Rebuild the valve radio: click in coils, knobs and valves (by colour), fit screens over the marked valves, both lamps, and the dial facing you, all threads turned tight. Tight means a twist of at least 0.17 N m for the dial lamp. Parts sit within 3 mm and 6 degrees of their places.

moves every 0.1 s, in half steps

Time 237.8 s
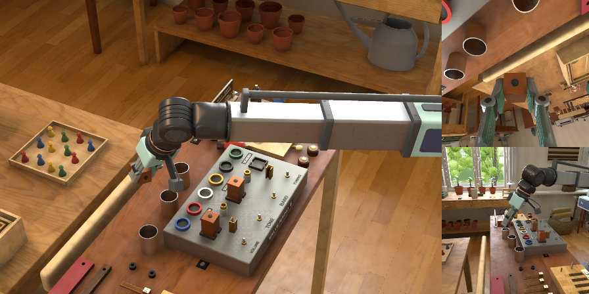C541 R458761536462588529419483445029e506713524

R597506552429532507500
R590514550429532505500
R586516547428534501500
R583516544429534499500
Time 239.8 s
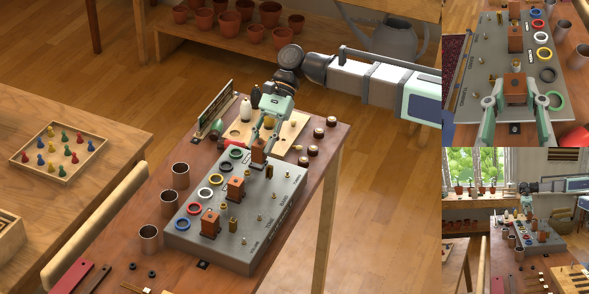C541 R524774573463558427411500546029e567739601

hold
R499498502495500504500
R497498505491502505500
R497498505489502505500
hold
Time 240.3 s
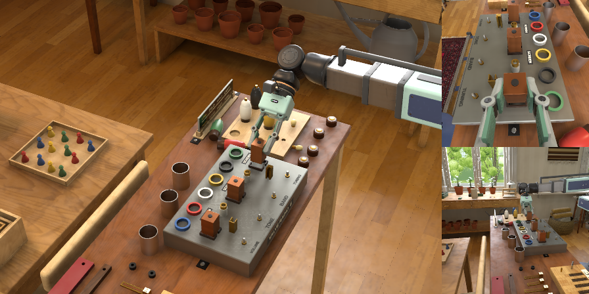C541 R524774573461554426411500546029e567741602

hold
hold
hold
R502508499
R502514499500498500500
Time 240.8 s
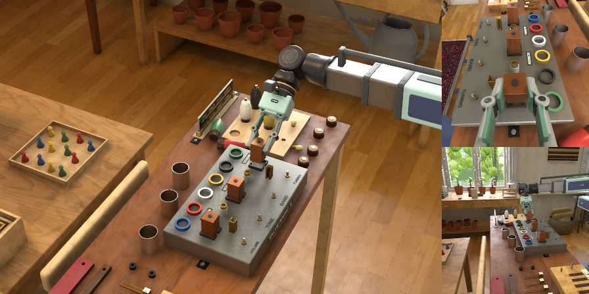C541 R524774573461553425411500546029e567741602

R502518499
R500516500
R500516500
R500520500
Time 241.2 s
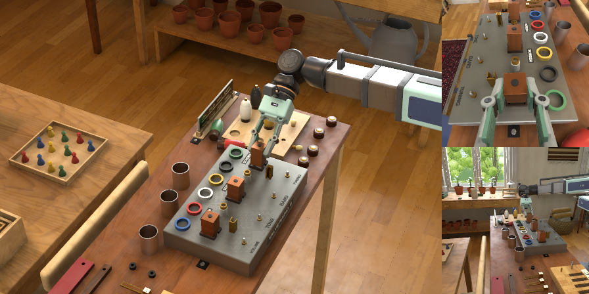C541 R524777573461553424411500546029e567744602

R500522500
R500524500
R497520497
R499520496502500499500
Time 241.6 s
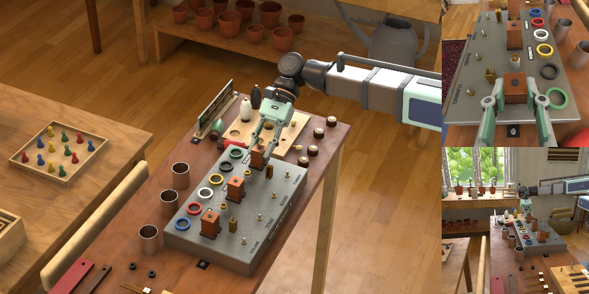C541 R524779573461552424411500546029e567746603

hold
hold
R497520497
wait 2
R497524497
hold
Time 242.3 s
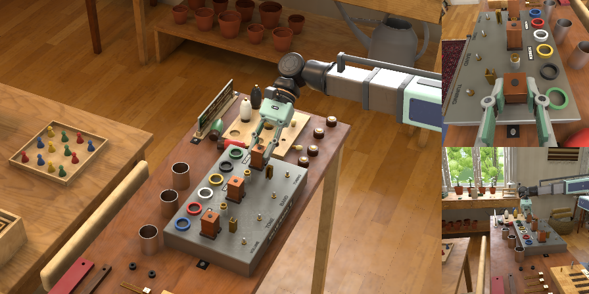C541 R524779573460552424411499546029e567746603

R497526497
hold
hold
R499522498
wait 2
R500512500
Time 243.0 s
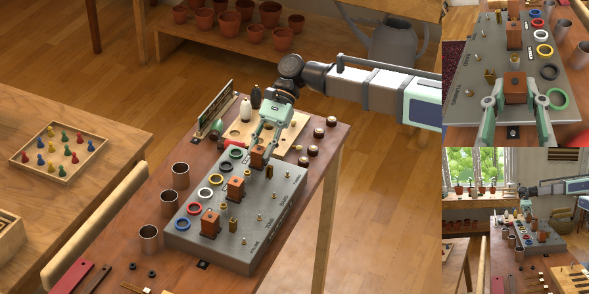C541 R524779573460551424411500546029e567747603

R500504500503500497510
R501502502503500497509
hold
hold
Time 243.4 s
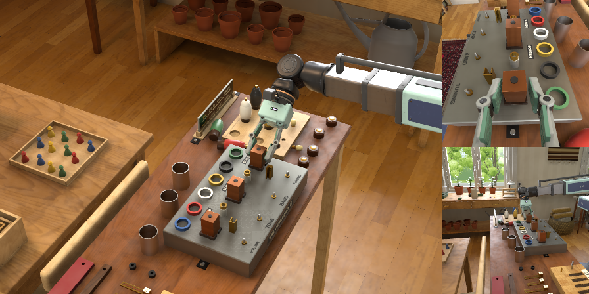C541 R524780573461552424411500546038e567747603

R502496499
R500480500
R502460501
R508438508502500499500
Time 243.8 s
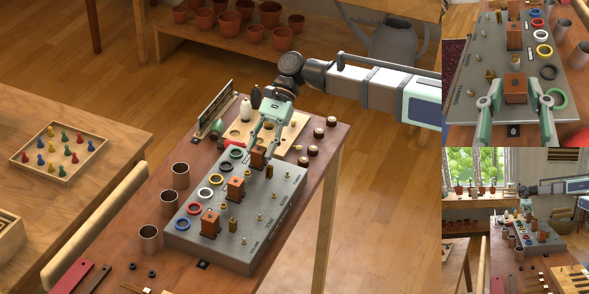C541 R524777573461553425411500546038e567744603

R520432521504498501500
R546450547515494502500
R574478573526490503500
R591506591542482503500
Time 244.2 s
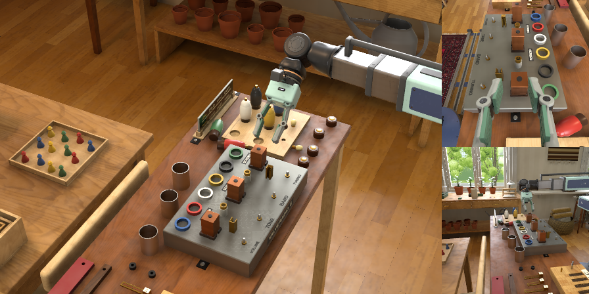C541 R530768579462558427410496544038e572734606

R597518596552476502503
R592524593562470500500
R587524588564466499500
R582524585565462497500
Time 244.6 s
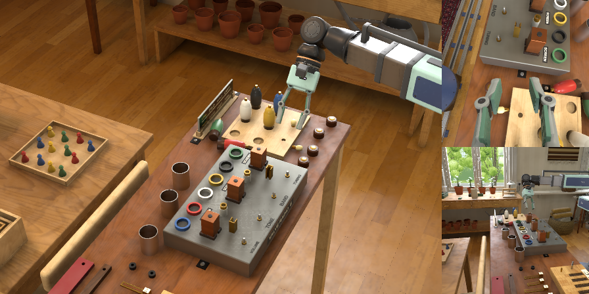C541 R545771595471577444405484527041e581728610

R579522582565460495500
R579522582564458491500
R581522583563458487500
R587526588560456484500
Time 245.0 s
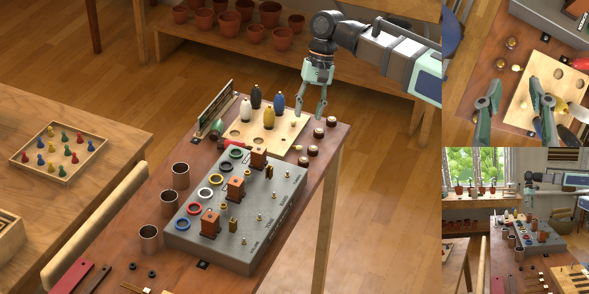C541 R558775608484594469401483500041e586723609

R590534592555456483500
R587546590547462483500
R578558580538470486500
R555562557526480489500
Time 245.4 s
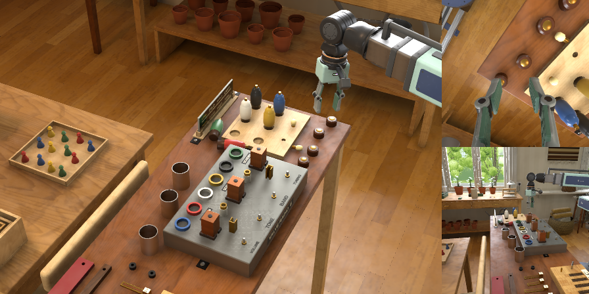C541 R572781622497600493403495475041e592725608

R533558537
R515540517507494496500
hold
hold
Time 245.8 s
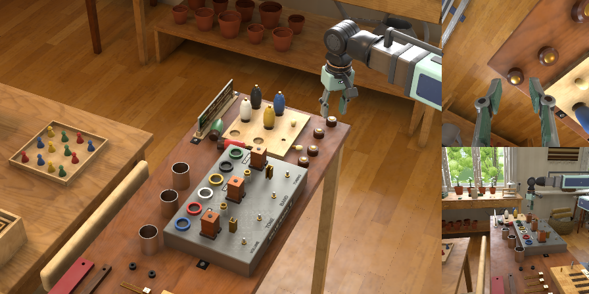C541 R576789627500600500405500470041e594731609

hold
hold
R498510501
R497522503500502500500
R495536504
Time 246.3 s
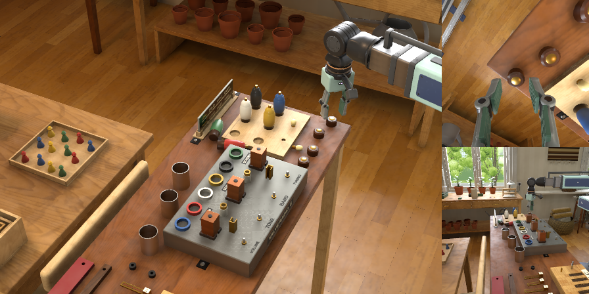C541 R576790627500600500405500470041e594732609

R497544503
R498538501
R500526500
hold
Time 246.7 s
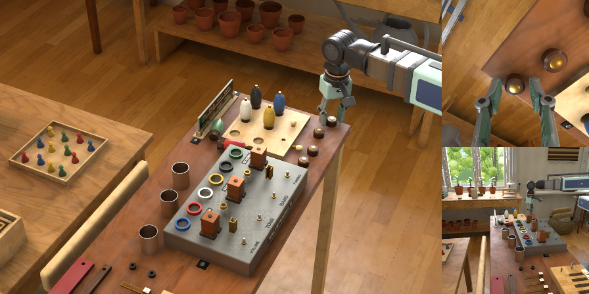C541 R576796627500600500404500471041e594737610

hold
hold
R500500500500500500460
hold
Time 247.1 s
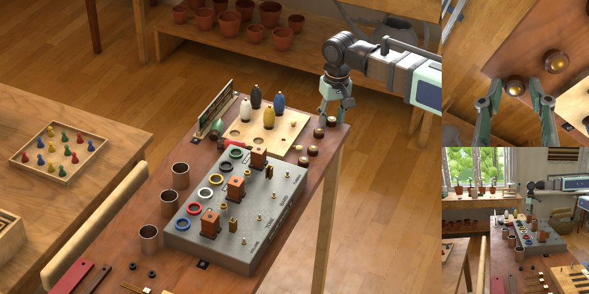C541 R576797627500600500404500471041e594738610

hold
hold
hold
hold
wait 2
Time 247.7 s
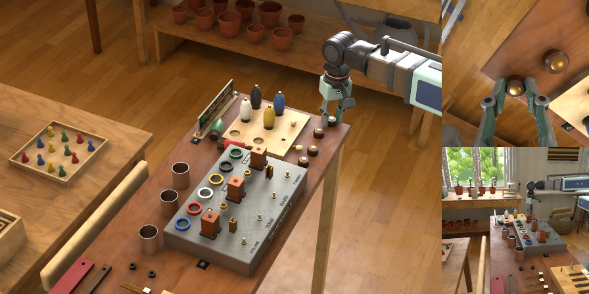C541 R576797627500600500404500471029e594738610

R500480500
R499458496
R491428484500498500500
R483410467500496500500
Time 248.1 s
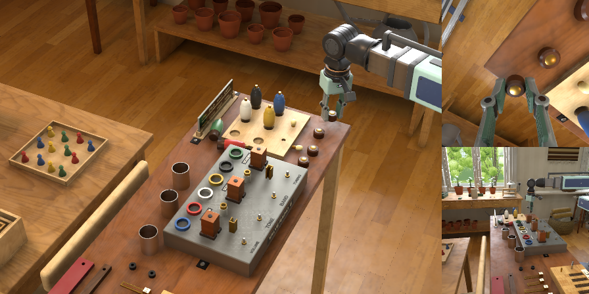C541 R575789626500600500404500470029e594733609

R467408441500492500500
R456420415500488500500
R444444393500486500500
R436466381500484500500
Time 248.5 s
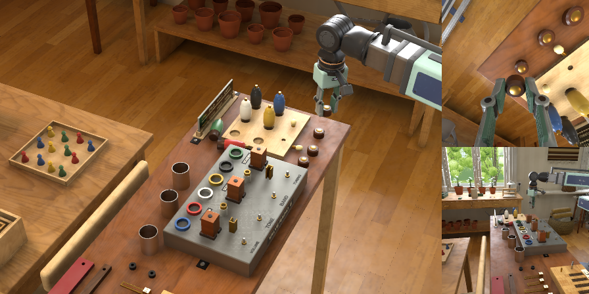C541 R568777612500600501407500464029e589722599

R434484375498482501500
R432492374498480501500
R434496373498480501500
R431496372498482501500
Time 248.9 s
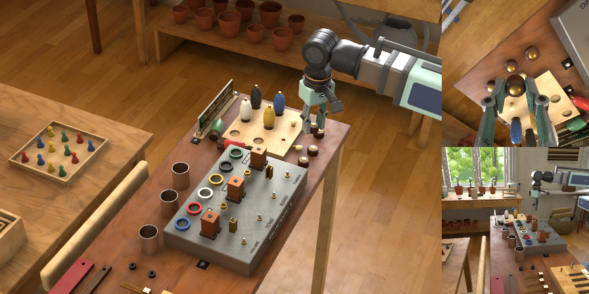C541 R557775592500600501411501455029e580721583

R431498372498484501500
R432498374498486501500
R436502379498488501500
R443504389498490501500
